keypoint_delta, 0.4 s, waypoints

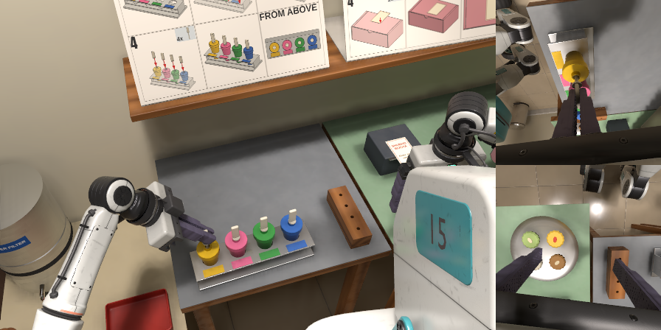R 355 762 543, 0 100 0, -100 0 -9, 128. L -123 784 485, 54 82 17, -30 0 95, 6. Base. Camera 932, -3 75 66, 100 5 0

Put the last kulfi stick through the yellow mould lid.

R500500500 L500519500502499495498499507 B500500500
